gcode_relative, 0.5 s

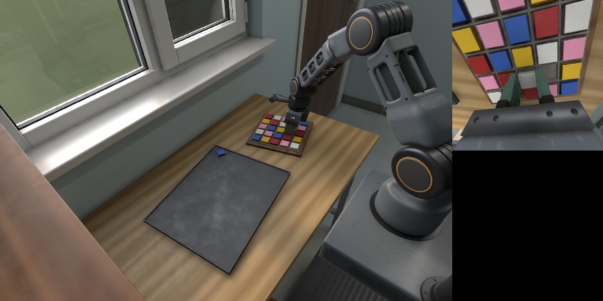R 501 -201 43, 16 4 -99, 28 -96 0, 29. Base. Camera 106 545 689, 54 -51 -67, -75 -66 -9

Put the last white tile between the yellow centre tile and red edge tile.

G91 G1 X0.0 Y-0.1 Z-1.9 A0.0 B0.0 C0.0 S44.2
